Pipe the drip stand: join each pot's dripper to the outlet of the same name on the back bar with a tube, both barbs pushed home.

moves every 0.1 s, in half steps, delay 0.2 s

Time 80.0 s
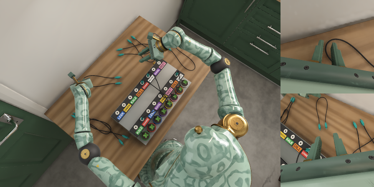C571 R510709371430570491488500599031e613699356 L426750353474576559592501540020e457705251

L500502500501498499500
L500506500
L500510500
L499508501
L499508501499498499500
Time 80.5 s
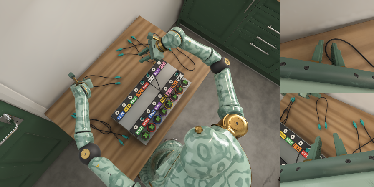C571 R510709371430570491488500599031e613699356 L425752353474576559591500541020e457706251

L499508501
L500510500
L501510499
L500510497
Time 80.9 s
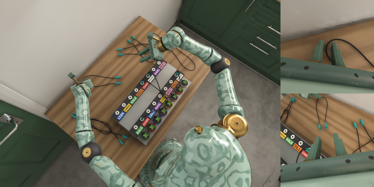C571 R510709371430570491488500599031e613699356 L425754354474577558591500541020e458707253

L499510499
L500510500
L500498500
hold
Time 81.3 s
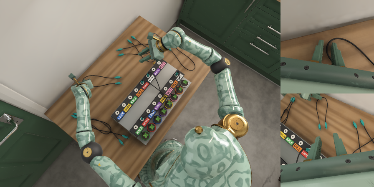C571 R510708371429570491488500599031e613699356 L425755354473577559591500541020e459708253

hold
hold
hold
hold
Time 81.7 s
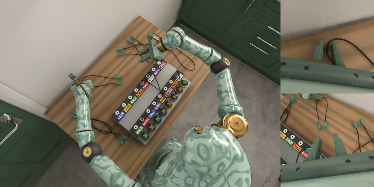C571 R510709371430570491488500599031e613700356 L425755354474577558591500541020e459707253

L501500499
L501502499500500500496
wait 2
L503502500500500500496
hold
L503502500500500500497
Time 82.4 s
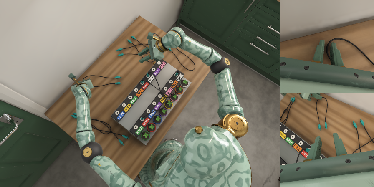C571 R510709371430570491488500599031e613699356 L425755354473577558591500541012e459707252

hold
L503502500501500499497
hold
L503502500499500499497
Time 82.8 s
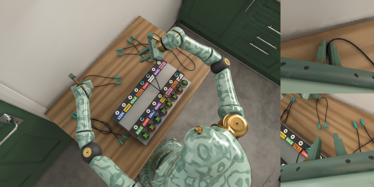C571 R510709371430570491488500599031e613700356 L425755354473577558591500542003e458708252

hold
hold
hold
hold
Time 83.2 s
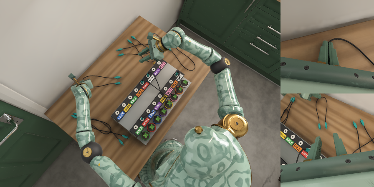C571 R510709371430570491488500599031e613700356 L425755354473577558591500542001e459707253

R500504486 L503496500501502499506
R498508470 L504490501
R493518449 L506476500500502500500
R490526435 L510462501501504501500
R480532440501500499500 L516446501501508501500
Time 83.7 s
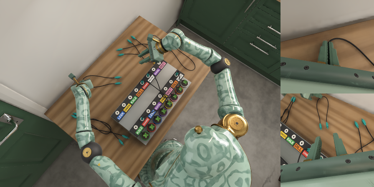C571 R510710367429570491488500599031e614701356 L425754354474577559591499541002e458707252

R472534457 L521432501501510501500
R471526475 L531416502503514500500
R480518489 L540406504503518500500
R491508497 L545396504503520500500
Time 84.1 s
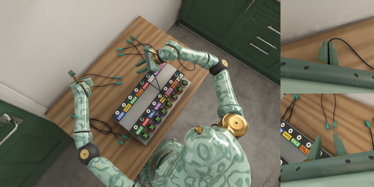C571 R505717356430571491488500599031e611705356 L429742354477576561593500536002e455700250

L553392506503522500500
L555392505503522500500
L555392505503524500500
L557394504501524501500
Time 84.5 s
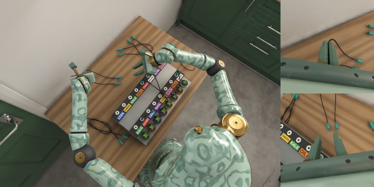C571 R503719356430571491488500599031e610705356 L439721355486575565598499522002e455690249

L560394504503524500500
L562398501503524500500
L568402498503524500500
L572406494503524500500
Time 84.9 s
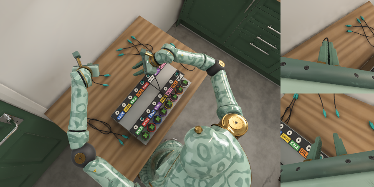C571 R503719356430571491488500599031e610705356 L451699356497573568600499505002e458679251

L576408492503524500500
L582416486503524500500
L583428482503522500500
L579442481503520500500
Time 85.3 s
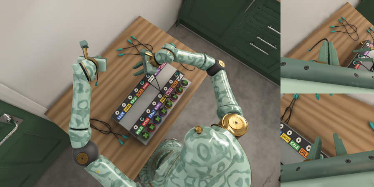C571 R503719356430571491488500599031e610705356 L466680355509572569599500488002e462669252

L573454481501518499500
L560466483501516499500
L548478484501512499500
L534488488501508499500
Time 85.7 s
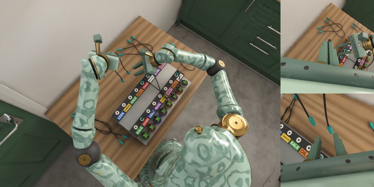C571 R503719356430571491488500599031e610705356 L481669351518571568597500474002e464664252

L522496491501506499500
hold
L503498497
hold
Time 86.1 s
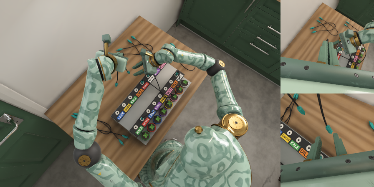C571 R503719356430571491488500599031e610705356 L488667349523571567595499469002e464664251

hold
hold
hold
hold
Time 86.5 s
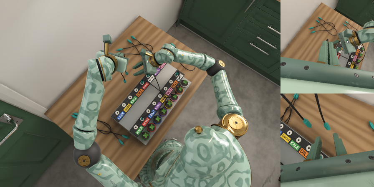C571 R503719356430571491488500599031e610705356 L488667349523570567595499469002e464664251

hold
hold
hold
hold
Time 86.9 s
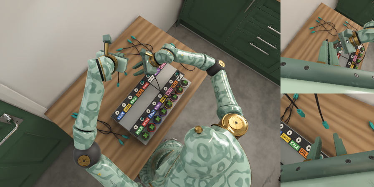C571 R503719356430571491488500599031e610705356 L488667349523570567595499469002e464664251

hold
hold
hold
hold
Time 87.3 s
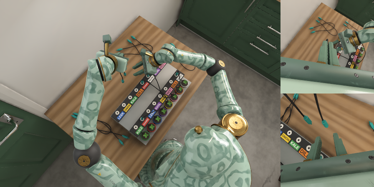C571 R503719356430571491488500599031e610705356 L488667349523570567595499469002e464664251

hold
hold
hold
hold
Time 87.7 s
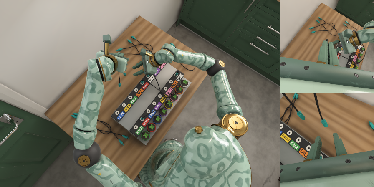C571 R503719356430571491488500599031e610705356 L488667349523570567595499469002e464664251

hold
hold
hold
hold
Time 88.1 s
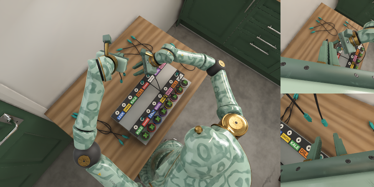C571 R503719356430571491488500599031e610705356 L488667349523570567595499469002e464664251

hold
hold
hold
hold
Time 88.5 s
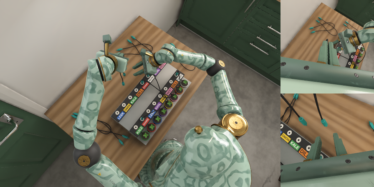C571 R503719356430571491488500599031e610705356 L488667349523570567595499469002e464664251

hold
hold
hold
hold
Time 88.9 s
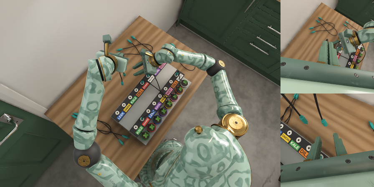C571 R503719356430571491488500599031e610705356 L488667349523570567595499469002e464664251

hold
hold
hold
hold
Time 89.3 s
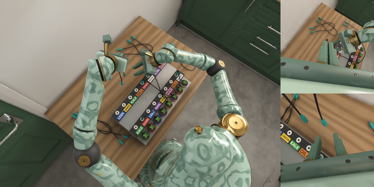C571 R503719356430571491488500599031e610705356 L488667349523570567595499469002e464664251

hold
R487506496
R476512494500500497500
R460520490500500494500
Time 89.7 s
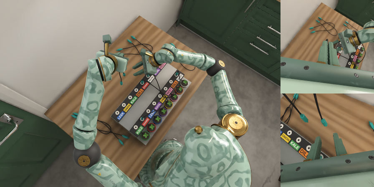C571 R502719355430571491488500599031e609705356 L488667349523570567595499469002e464664251

R452520490500500494500
R452516490
R457506490501500499500
R467500494
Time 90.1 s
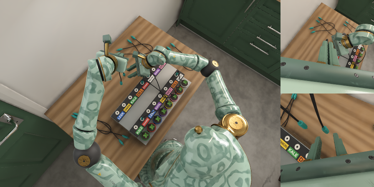C571 R493723354433573491487501599031e599706355 L488667349523570567595499469002e464664251

R479496496
R490498499
hold
hold
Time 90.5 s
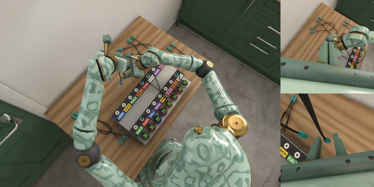C571 R488723353433574491487500599031e594705354 L488667349523570567595499469002e464664251

R501498499500502500470
hold
R501498499500500500500
hold
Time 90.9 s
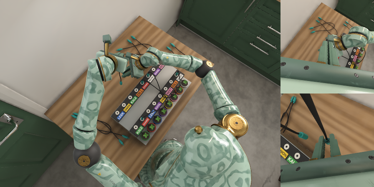C571 R488723353433574492488500599013e594705354 L488667349523570567595499469002e464664251

hold
hold
hold
hold
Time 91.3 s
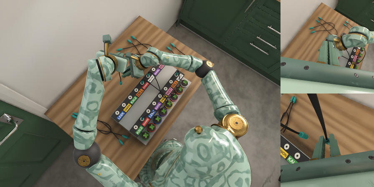C571 R488723353433574492488500599013e594705354 L488667349523570567595499469002e464664251

R501496499 L501500499
R501484499499500501500 L500508494
R500464500500500503500 L497516486
R500432500500500506500 L492530476501500501500
R500406500500500506500 L491542469
R501390499499500504500 L490548463
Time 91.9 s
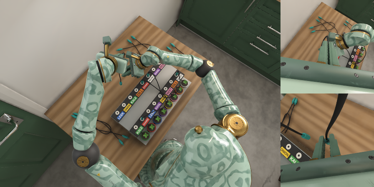C571 R488718353432573491488500599013e594702354 L487669347523570567595499469002e460667249

R499384499 L492548465499500501500
R500382500 L494538472
R500382500 L495524482499500501528
R501382499 L500510492
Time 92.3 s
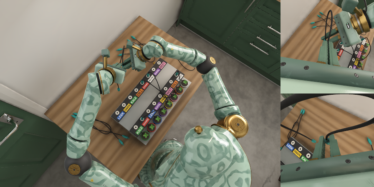C571 R487696353430571491488501599013e590688353 L485680341522570568595500469002e453673242

R501384499
R500388500 L501500499
R500396500 L500500497
R499420499 L498508490
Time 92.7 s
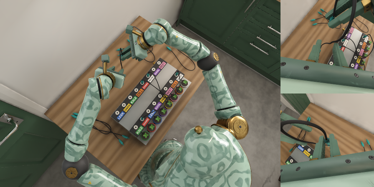C571 R488672353430571491488500599013e585671348 L485682339522571567595501469030e452674241

R499448499 L497520483
R500476500 L492544476500504500500
R501492499 L488566472500508500500
R501498499499500501500 L485588478500512500500
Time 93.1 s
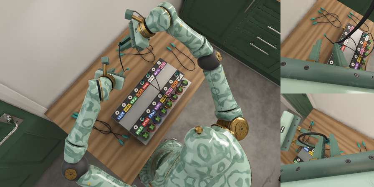C571 R487657353430571491488500599013e582662343 L484685337522571567595501469030e450677238

L487600488500516500500
L489610495500520500500
L490612499500522500500
L490610502500520500500
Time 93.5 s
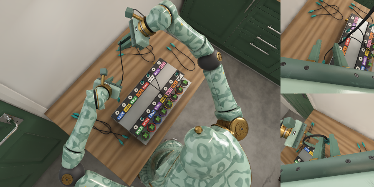C571 R488657353430571491488501599013e582663344 L481704333528571565591501459030e445691233

L495606506500518500500
L503596511500512500500
L509582517
L509560514
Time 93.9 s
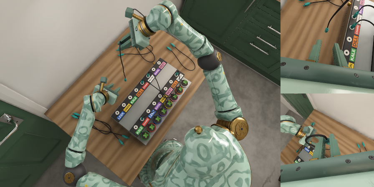C571 R488657353430571491488501599013e582663344 L480727334537571560585500447030e446703233

L507538510
L504516504
hold
hold
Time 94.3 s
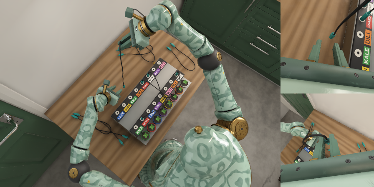C571 R488657353430571491488501599013e582663343 L481738337538571559584500446030e447708234

hold
hold
hold
hold
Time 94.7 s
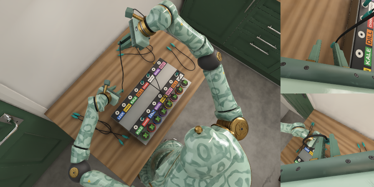C571 R488657353430571491488501599013e582663344 L481739337538571560584500446030e447708234

hold
hold
hold
hold
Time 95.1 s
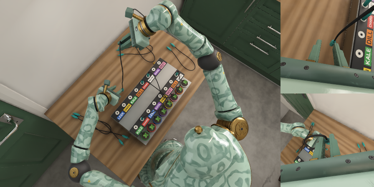C571 R488657353430571491488501599013e582663344 L481739337538571560584500446030e447708234

hold
hold
hold
hold
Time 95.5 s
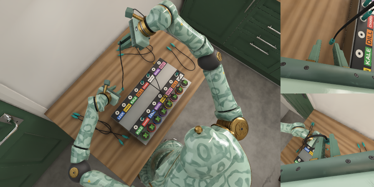C571 R488657353430571491488501599013e582663344 L481739337538571560584500446030e447708234

hold
hold
hold
hold
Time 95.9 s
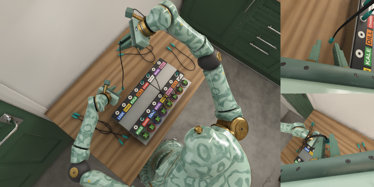C571 R488657353430571491488501599013e582663344 L481739337538571560584500446030e447708234

hold
hold
hold
hold
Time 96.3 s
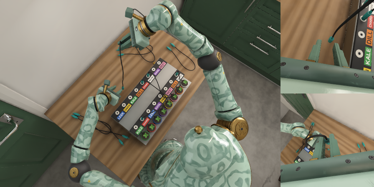C571 R488657353430571491488501599013e582663344 L481739337538571560584500446030e447708234

hold
hold
hold
hold
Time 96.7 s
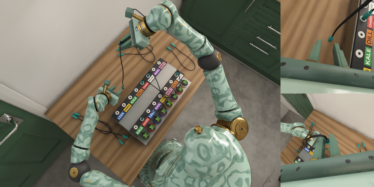C571 R488657353430571491488501599013e582663344 L481739337538571560584500446030e447708234

hold
hold
hold
hold
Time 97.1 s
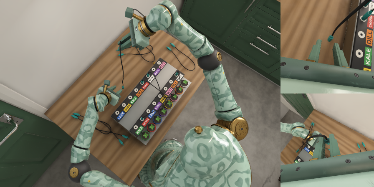C571 R488657353430571491488501599013e582663344 L481739337538571560584500446030e447708234

hold
hold
hold
hold
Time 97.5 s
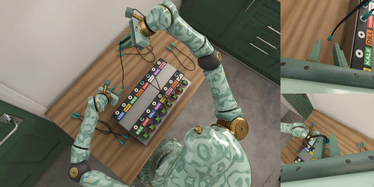C571 R488657353430571491488501599013e582663344 L481739337538571560584500446030e447708234

hold
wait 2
R501492499 L501492499
R501484499 L501484499
R501480499 L501480499
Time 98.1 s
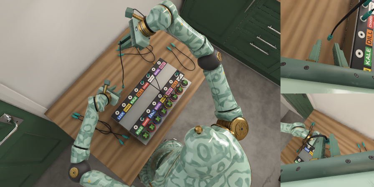C571 R488656353430571491488501599013e582662343 L481738337538571559584500446030e447708234

R501480499 L501482499
R500488500 L500488500
hold
hold
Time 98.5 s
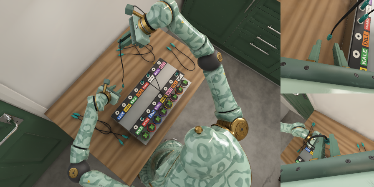C571 R488653353430571491488501599013e581660341 L481735337538571560584500446030e447706235

L501498499
hold
hold
hold
